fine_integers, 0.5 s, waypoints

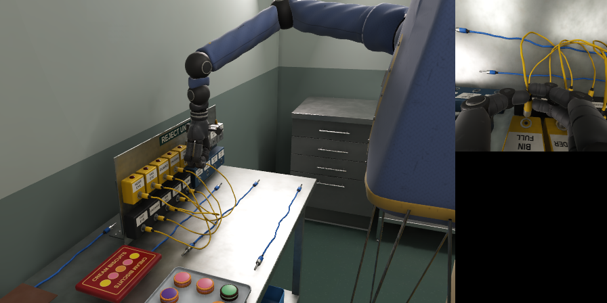R 751 -200 165, 3 0 -100, -1 100 0, 0, tips 0 -14 158, 15 4 160, -15 12 160. Base. Camera 150 938 689, 37 -86 -35, -92 -39 -2
75055,-19986,16497,-228,31124,-5,11,0,-1432,15817,1517,450,15998,-1517,1209,16036,0,0,0

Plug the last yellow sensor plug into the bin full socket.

75475,-20074,16244,-174,31062,3,0,0,-683,15416,1517,-59,15697,-1517,541,15705,-3,-4,-5
